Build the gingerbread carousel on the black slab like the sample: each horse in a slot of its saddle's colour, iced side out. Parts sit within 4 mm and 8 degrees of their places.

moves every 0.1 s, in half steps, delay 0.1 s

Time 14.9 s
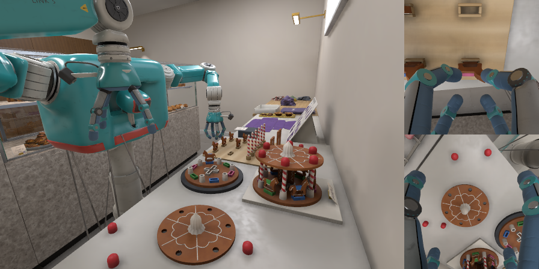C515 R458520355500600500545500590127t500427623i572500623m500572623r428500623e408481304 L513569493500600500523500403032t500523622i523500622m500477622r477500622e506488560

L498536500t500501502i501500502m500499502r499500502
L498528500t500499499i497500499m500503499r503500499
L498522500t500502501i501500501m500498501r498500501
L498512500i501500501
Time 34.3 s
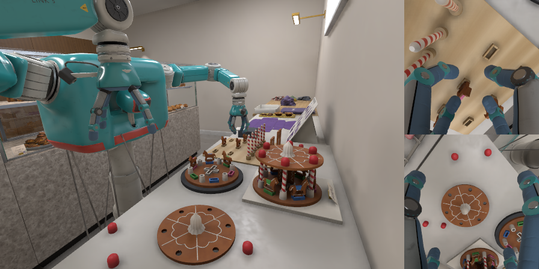C515 R458520355500600500545500589127t500427623i572500623m500572623r428500623e408480304 L542559488500600499440499420044t500529624i529500623m500471623r472500623e513488553

L533494581502434500500
L533494581502434500500
L533496581500434500500
L535498583500440500500
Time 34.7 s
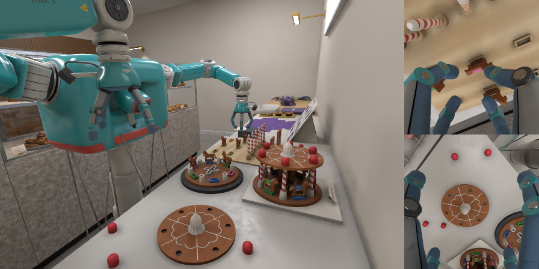C515 R458520355500600500545500589127t500427623i572500623m500572623r428500623e408481304 L550559507500600499491499400044t500529624i529500623m500471623r472500623e504482561

L533500583502450500500
L526506566502468500500
L517512545500486500500
L509508523
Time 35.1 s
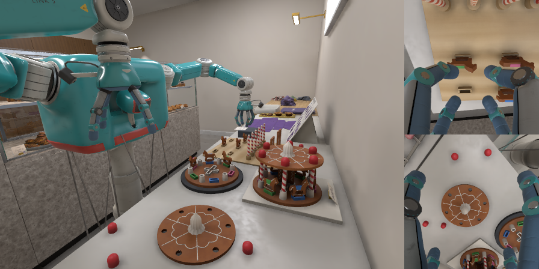C515 R458520355500600500545500589127t500427623i572500623m500572623r428500623e408481304 L556560522500600500522500402044t500529624i529500623m500471623r472500623e502481563

hold
hold
hold
L498514498t500498499i498500499m500501499r502500499
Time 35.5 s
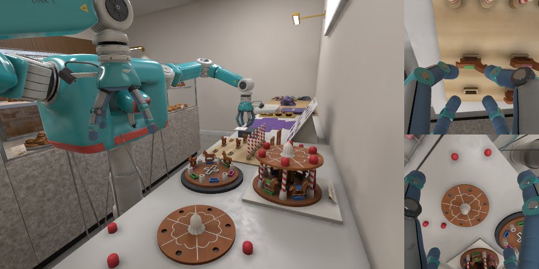C515 R458520355500600500545500589127t500427623i572500623m500572623r428500623e408481304 L557561525500600499523499403044t500529624i529500623m500471623r472500623e501481563

L498534498500500498500t500494498i493500498m500507498r507500498
L498550500t500496500i497500500m500503500r504500500
L498556500t500498500i498500500m500502500r502500500
L498548500t500496499i493500498m500506498r506500498
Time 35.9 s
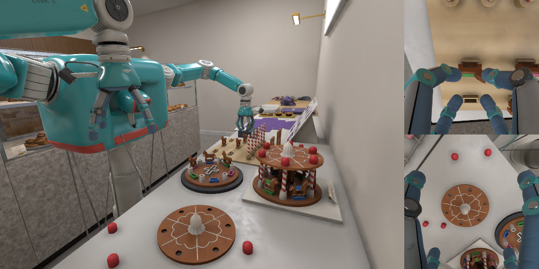C515 R458520355500600500545500589127t500427623i572500623m500572623r428500623e408481304 L557569524501600499523499403036t500525623i525500622m500475622r476500622e502484563

L498536498t500499500i499500500m500501500r501500500
L500526500502500498500t500496499i495500499m500505499r506500499
L498522500t500501501i501500501m500498501r499500501
L498512500t500497499i495500499m500504499r504500499
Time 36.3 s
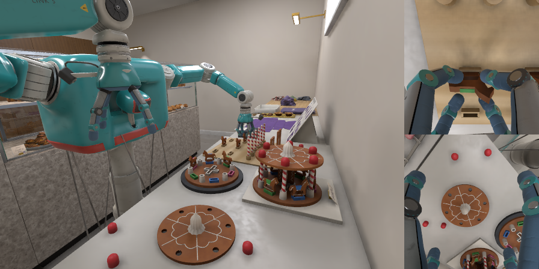C515 R458520355500600500545500589127t500427623i572500623m500572623r428500623e408481304 L557577524501600500523500403030t500522622i522500622m500478622r479500622e504488562

Lt500502501i502500501m500498501r497500501
Lr497500501
hold
Lt500497500i498500501m500502501r503500501
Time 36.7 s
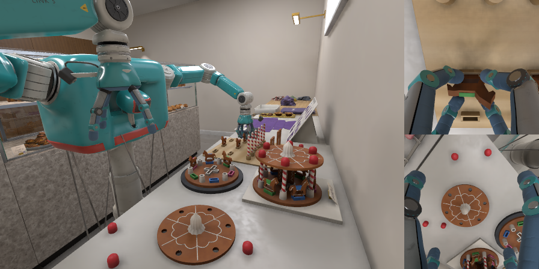C515 R458520355500600500545500589127t500427623i572500623m500572623r428500623e408481304 L557579524501600500523500403033t500523623i522500623m500477622r477500623e505489561

Lt500495500i496500500
Li496500500m500504500r505500500
Lt500496500i495500500m500505500r506500500
Lt500495500i496500500m500505500r506500500
Li496500500m500504500r505500500
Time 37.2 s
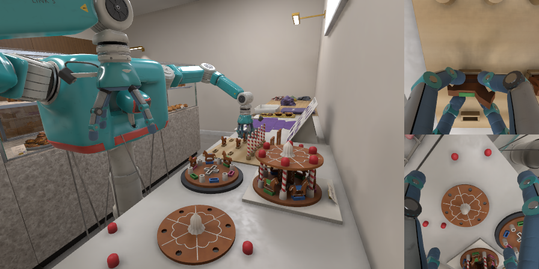C515 R458520355500600500545500589127t500427623i572500623m500572623r428500623e408481304 L557579524501600500523500403024t500519623i519500623m500481623r482500623e505489561

Lt500495500i495500500m500505500r506500500
Lt500495500i495500500m500505500r506500500
Lt500497500i495500500m500505500r502500499
Lt500501500i497500500m500505500r500500499
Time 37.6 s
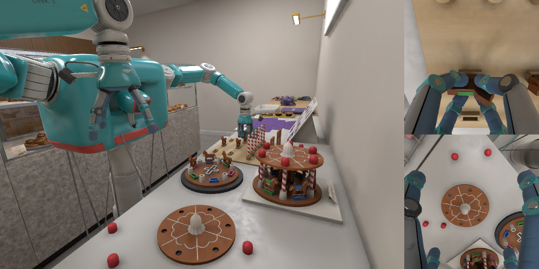C515 R458520355500600500545500589127t500427623i572500623m500572623r428500623e408481304 L557578524501600500523500403015t500514623i514500623m500485623r487500624e505489561

Lt500497498i496500498m500504498r507500497
Lt500493496i491500495m500508495r512500494
L498496500r512500495
L498482500
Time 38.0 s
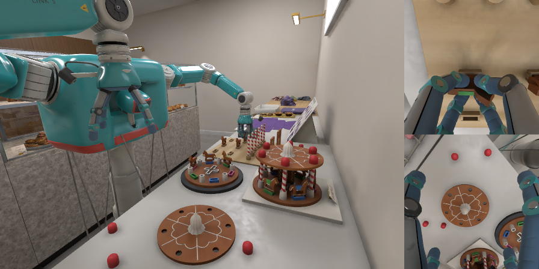C515 R458520355500600500545500589127t500427623i572500623m500572623r428500623e408481304 L557578524501600500523500403012t500513623i513500623m500487623r488500623e505489561

L500464500
L498446492r509500496
L494434481498498502500
L485430458498492502500
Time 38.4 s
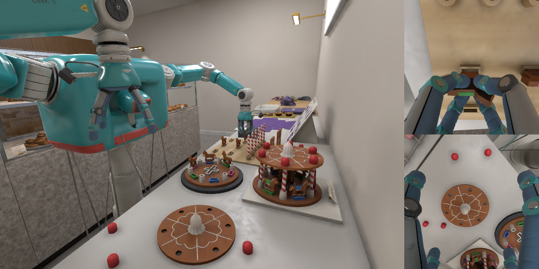C515 R458520355500600500545500589127t500427623i572500623m500572623r428500623e408481304 L557572524502600500523500403011t500513623i512500623m500488622r488500624e504486562

L478434435498484502500
L472450414497478505500e520490479
L466470403497472507500
L461484400498470509500
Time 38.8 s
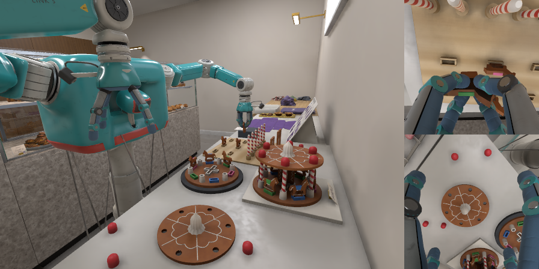C515 R458520355500600500545500589127t500427623i572500623m500572623r428500623e408481304 L553559511499600498533499406011t500513623i512500623m500488622r488500624e505482561

L459490402498470509500
L456492403498468509500
L454492403498468509500
L450492404498470509500
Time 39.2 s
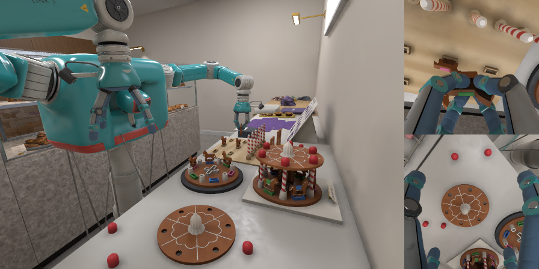C515 R458520355500600500545500589127t500427623i572500623m500572623r428500623e408481304 L544557489494600496553500415011t500513623i512500623m500488622r488500624e512486553

L448492407498470509500i493501496r510501495
L444492407498468509500e536516446
L443492410500468508500e534510438
L439494412500468510500i492501496r510501495
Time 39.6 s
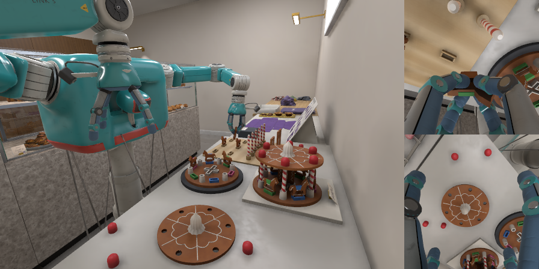C515 R458520355500600500545500589127t500427623i572500623m500572623r428500623e408481304 L533556469489599492571502430011t500513623i512500623m500488622r488500624e520490542

L437494413500470510500i492501496r510501495
L434496416500470510500i492501496m499506497r510501495
L432498416500468510500i492501496r510501495
L430502418502468510500i493501496r510501495
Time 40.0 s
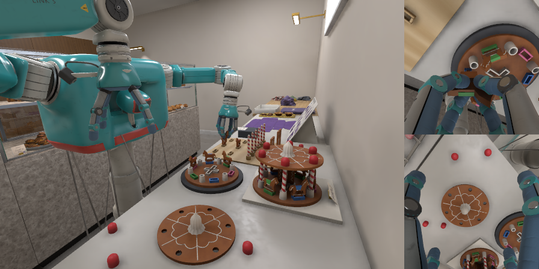C515 R458520355500600500545500589127t500427623i572500623m500572623r428500623e408481304 L520555450484598490584508447011t500513623i512500623m500488622r488500623e526493527

L429506421502470510500i493501496r510501495
L427514425502470510500i493501496r510501495
L426522427502472510500i493501497m499506497r510502495
L425528432502478508500i493502497m499506497r510502495
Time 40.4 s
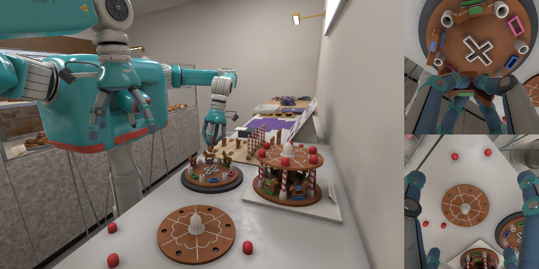C515 R458520355500600500545500589127t500427623i572500623m500572623r428500623e408481304 L505557432479597487593516467011t500513623i512500622m500488622r488500623e529499511

L430534439501484506500i493502497m499506497r510502495
L448538458i492502496m499506497r510502495
L471536477i492502496r510502495
L489522494i493502496r510502495
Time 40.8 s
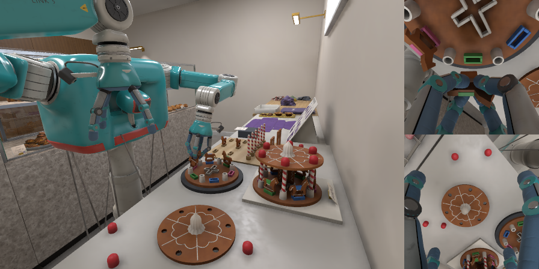C515 R458520354500600500545500589127t500427623i572500623m500572623r428500623e408481304 L491565419477596486596520479011t500513623i512500622m500488622r488500623e528506495

Li493502497r510502495
Li493502497m499506497r510502495
Li493502497m499506497r510502495
L498500500i493502496r510502495
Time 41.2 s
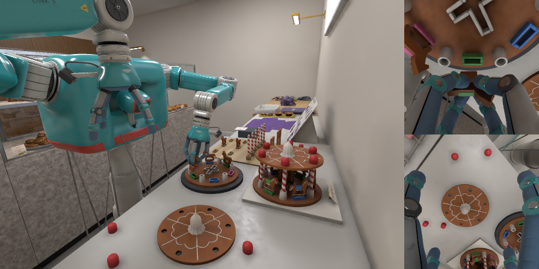C515 R458520355500600500545500589127t500427623i572500623m500572623r428500623e408481304 L489568418477596485596520479011t500513623i513500622m500488622r488500623e527508494

L502510498495498497500i493502496r510502495
L504518497493498495500i493502497r510502495
L504518499i493502497m499506497r510502495
L502514502498500498500i493502497m499506497r510502495
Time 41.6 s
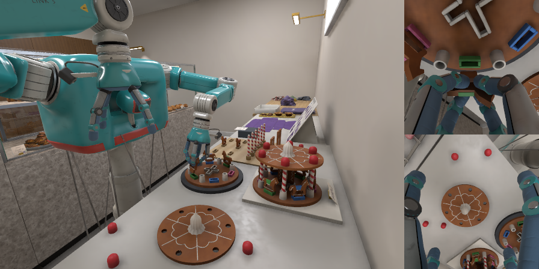C515 R458520355500600500545500589127t500427623i572500623m500572623r428500623e408481304 L490570418478596483596518479011t500512623i512500622m500488622r488500623e527510495

L503508504i493502497r510502495
L505504505500500498500i493502497r510502495
L505504505503500495500i493502497r510502495
L503502504507500493500i493502497r510502495
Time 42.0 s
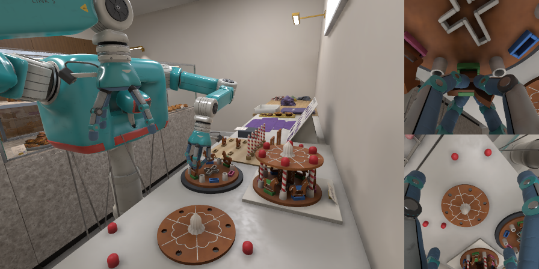C515 R458520355500600500545500589127t500427623i572500623m500572623r428500623e408481304 L491573418479596482596517479011t500513623i513500622m500488622r488500623e527511496

L493500497511500483500i493502496r510502495
L489498494516500476500i493502496r510502495
L486498491517500474500i492502497r510502496
L486498493515500474500i493502497r510502496e489476437
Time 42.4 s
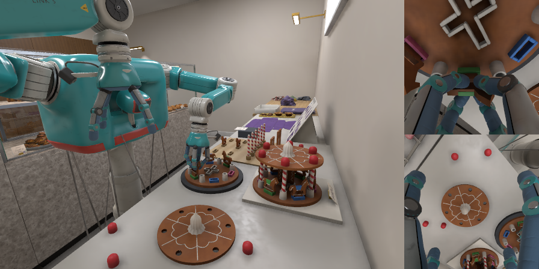C515 R458520355500600500545500589127t500427623i572500623m500572623r428500623e408481304 L491574418490599489598508480011t500513623i513500622m500488622r489500623e526509489

L491498496511500483500i493502497r510502496
L493498497i493502497r510502495
Li493502497r510502495
L498496500500500500500i493502497r510502495
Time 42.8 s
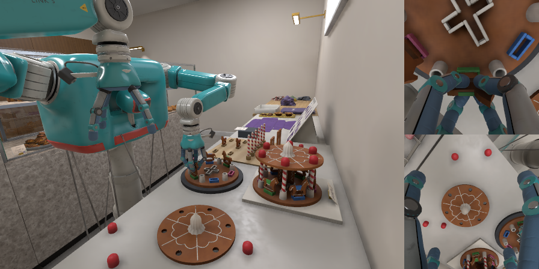C515 R458520354500600500545500589127t500427623i572500623m500572623r428500623e408481304 L489574417502600497598497480011t500513623i512500623m500488622r489500624e525506480

Li493502497r510502495
Li493502497r510502495
L498498500t500495498i494502497m500504498r507502496
L498504502t500498499i498501499m500501499r503501499
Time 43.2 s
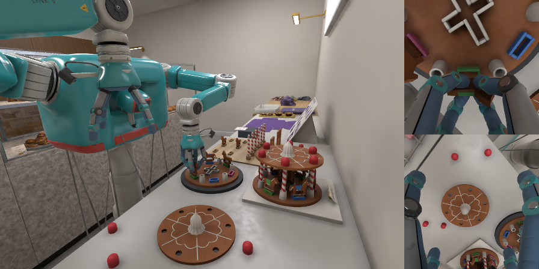C515 R458520355500600500545500589127t500427623i572500623m500572623r428500623e408481304 L489574417502600497598497480011t500513623i513500623m500488622r489500624e524506480

L498508502t500501500i501500500m500499500r499500500
L498506500t500502500i502500500m500498500r498500500
Lt500503500i503500500m500497500r497500500
Lt500504500i505500500m500496500r496500500
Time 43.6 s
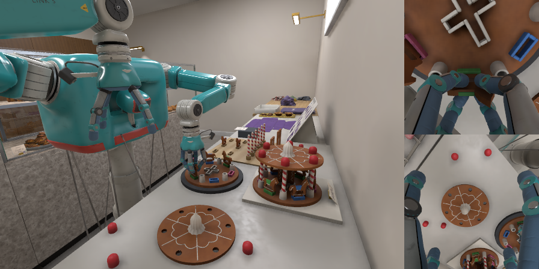C515 R458520355500600500545500589127t500427623i572500623m500572623r428500623e408481304 L489575417502600497598497480015t500514623i514500623m500486623r487500624e524507480

Lt500513500i514500500m500487500r484500499
Lt500513500i513500500m500487500
L500494500r488500499
L500480500
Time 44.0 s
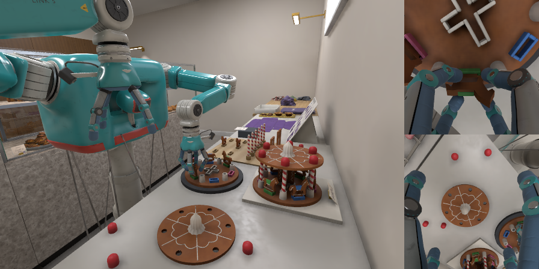C515 R458520355500600500545500589127t500427623i572500623m500572623r428500623e408481304 L489575417502600497598497480038t500526623i525500623m500475623r475500623e524507480

L500464502r498500500
L500444502
L504436509
L528446535500504500500
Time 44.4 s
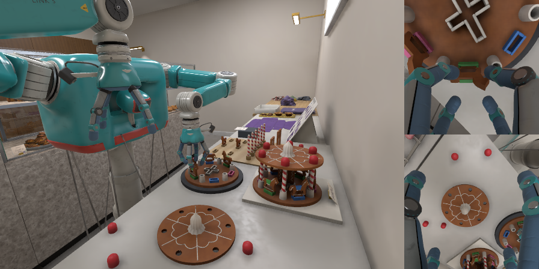C515 R458520355500600500545500589127t500427623i572500623m500572623r428500623e408481304 L489567417502600497598497480044t500529623i528500623m500472623r471500623e525503480

L550466565500508500500
L562482583502518500500
L561492588502530500500
L557494586502536500500
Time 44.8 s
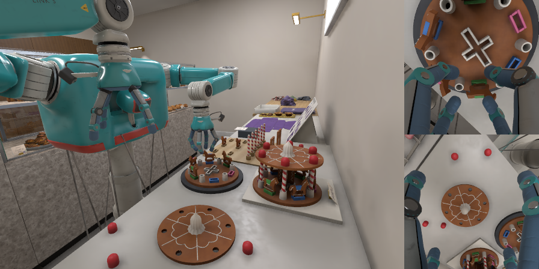C515 R458520355500600500545500589127t500427623i572500623m500572623r428500623e408481304 L500560431502600497596497471044t500529623i528500623m500471623r471500623e529497495

L553496589502538500500
L548496594502540500500
L546496597502540500500e481470604
L542496597502540502500
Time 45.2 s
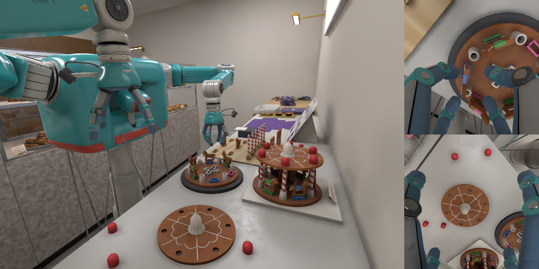C515 R458520355500600500545500589127t500427623i572500623m500572623r428500623e408481304 L512560450502600498583498445044t500529623i528500623m500471623r471500623e529492518

L539496598500540502500
L533496599500540500500
L529496600502540500500
L525496601502540500500
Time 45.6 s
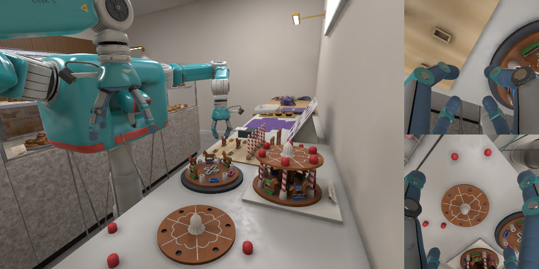C515 R458520355500600500545500589127t500427623i572500623m500572623r428500623e408481304 L520560472501600499564498423044t500529623i528500623m500471623r471500623e521486540

L523496603500540500500
L517496605500540502500
L513496605502540502500
L509496602502534500500
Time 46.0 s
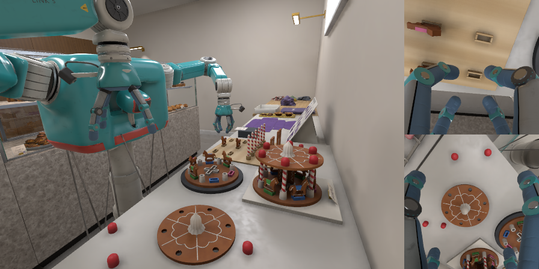C515 R458520355500600500545500589127t500427623i572500623m500572623r428500623e408481304 L525559494500600499539499408044t500529623i528500623m500471623r471500623e507480558

L506500597500526500500
L502506577500516500500
L500512551500508500500
L501508524
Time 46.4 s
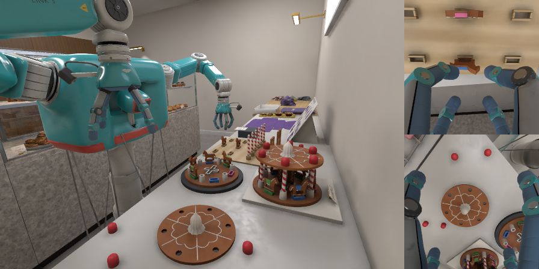C515 R458520355500600500545500589127t500427623i572500623m500572623r428500623e408481304 L526560513500600500524500403044t500529623i528500623m500471623r471500623e493473567

hold
hold
hold
L498514498t500495500i495500500m500504500r505500500
L500534498
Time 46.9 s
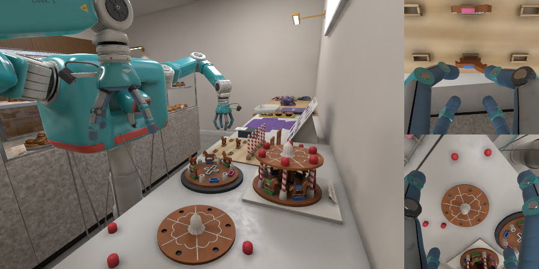C515 R458520355500600500545500589127t500427623i572500623m500572623r428500623e408481304 L526561514500600500523500403044t500529623i528500623m500471623r471500623e492473568

L500548500500500498500
L500554502t500498499i497500499r503500499
L498548500t500495498i492500497m500508498r508500497
L498536500t500499500i498500500m500501500r502500500
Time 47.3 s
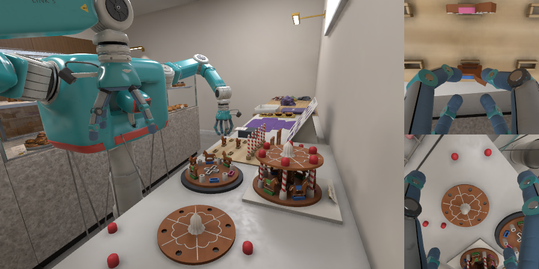C515 R458520355500600500545500589127t500427623i572500623m500572623r428500623e408481304 L526571514501600500523500403035t500524623i524500623m500475623r476500623e496477567

L500526500t500496499i494500498m500505498r506500498e514510491
L500522500t500502502i504500502m500498502r497500502
L500510500t500502501m500498501r497500501
hold
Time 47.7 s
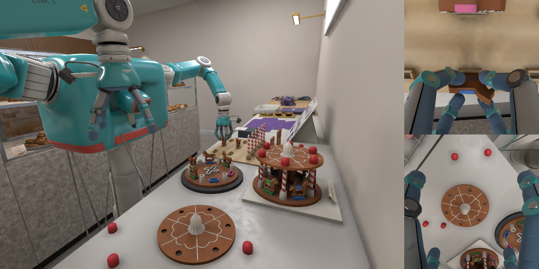C515 R458520355500600500545500589127t500427623i572500623m500572623r428500623e408481304 L526578514501600500523500403028t500521622i519500621m500479622r480500622e499480565

L498498500
hold
Lt500496500i496500500m500504500r504500500
Lt500495500i495500500
Lt500495500i495500500m500504500
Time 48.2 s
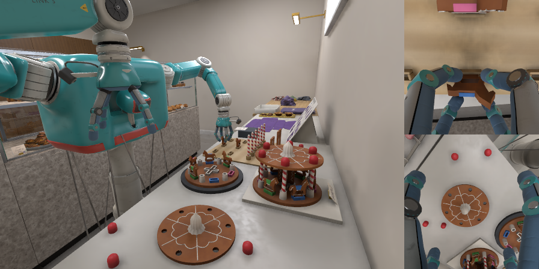C515 R458520355500600500545500589127t500427623i572500623m500572623r428500623e408481304 L526579514501600500523500403032t500523623i523500623m500477623r477500623e499480565

Lt500495500i494500500m500505500r504500500
Lt500495500i494500500m500505500r504500500
Lt500495500i494500500r504500500
Lt500495500i494500500m500505500r505500500
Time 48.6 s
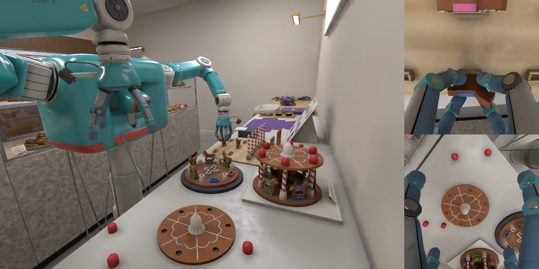C515 R458520355500600500545500589127t500427623i572500623m500572623r428500623e408481304 L526579514501600500523500403021t500516623i517500624m500482623r482500623e499480565

Lt500495500i494500500m500505500r505500500
Lt500495500i494500500m500505500r505500500
Lt500498498i496500497m500503498r503500498
Lt500495496i491500494m500508495r508500495
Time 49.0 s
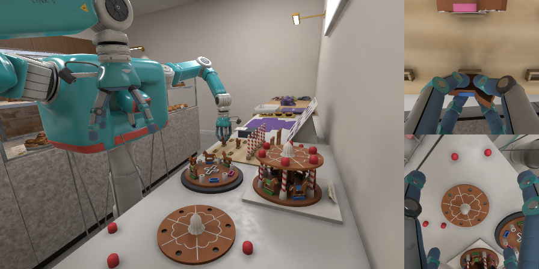C515 R458520355500600500545500589127t500427623i572500623m500572623r428500623e408481304 L526579514501600500523500403013t500512624i512500625m500486624r485500624e499480565

Lt500495496i491500494m500509495r509500495
L498496500m500508496r508500496
L498480500i492500496r507500497
L499464496
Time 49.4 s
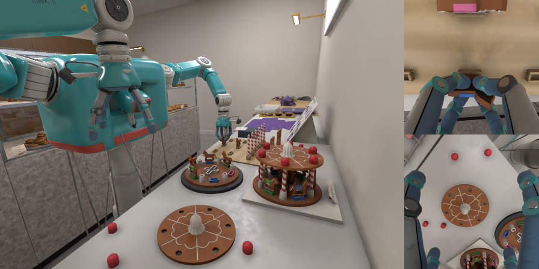C515 R458520355500600500545500589127t500427623i572500623m500572623r428500623e408481304 L526579514501600500523500403011t500511622i511500623m500487623r487500622e499480565

L495454476500498500500
L490454453502492500500
L487458425504474499500
L483462406506454501500
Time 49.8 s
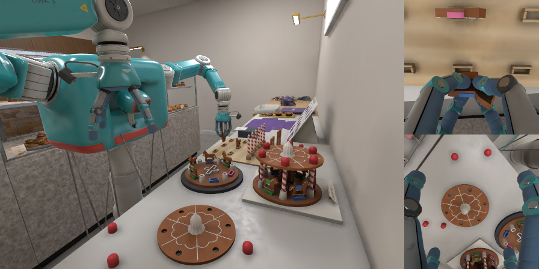C515 R458520355500600500545500589127t500427623i572500623m500572623r428500623e408481304 L525570509501600500526500403011t500511622i511500623m500487623r486500622e499478565

L481464400508442500500
L481468400510434498500e573520426
L481468400509430496500
L481468400509428496500
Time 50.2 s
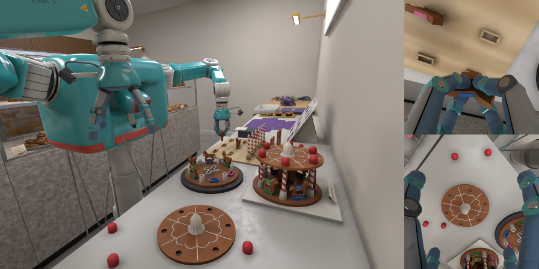C515 R458520355500600500545500589127t500427623i572500623m500572623r428500623e408481304 L522563488500600506561504421011t500511622i511500623m500487623r486500622e512483553

L481470400509428494500
L483470399509430492500
L481474398509430492500
L481480398511430492500
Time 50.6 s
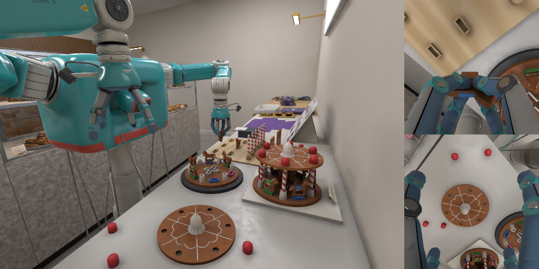C515 R458520355500600500545500589127t500427623i572500623m500572623r428500623e408481304 L518557467500599512592505462011t500511622i511500623m500487623r486500622e525487531

L481490398510430490500e523508375
L481496396510430488500e511504373
L481502396509430486500e501508377
Re498494500 L479508396509432486500
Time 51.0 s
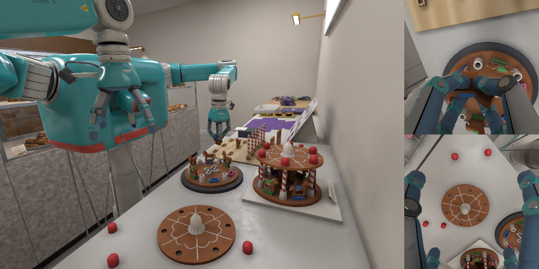C515 R458520355500600500545500589127t500427623i572500623m500572623r428500623e408481304 L514555444499598519599499512011t500511622i511500623m500487623r486500622e530489504

L479514398509432484500
L481520398509434484500
L479532400507444486500
L483536408506458489500
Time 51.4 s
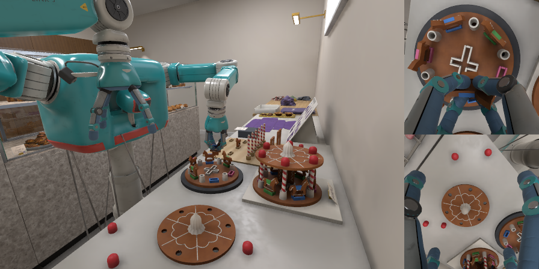C515 R458520355500600500545500589127t500427623i572500623m500572623r428500623e407480304 L510558422498597525580486558011t500511622i511500623m500487623r486500622e526491478

L487540435503476493500
L493538465
L498524488498498498500
hold
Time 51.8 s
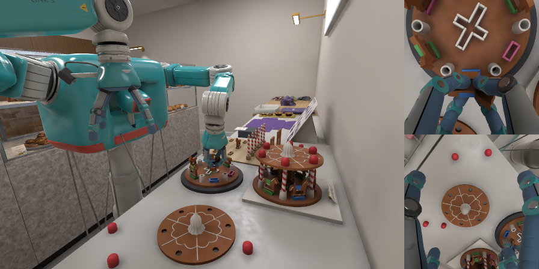C515 R458520354500600500545500589127t500427623i572500623m500572623r428500623e407480304 L507566408498596528566480572011t500511622i511500623m500487623r486500622e518497463

hold
hold
L499506504498500498500
L497516507496500499500
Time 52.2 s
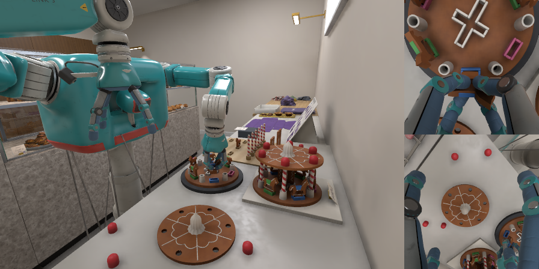C515 R458520355500600500545500590127t500427623i572500623m500572623r428500623e407480304 L507568407498596527566481573011t500511622i511500623m500487623r486500622e518498463

L499518504496500499500
L500512498
L499508494
L499506494
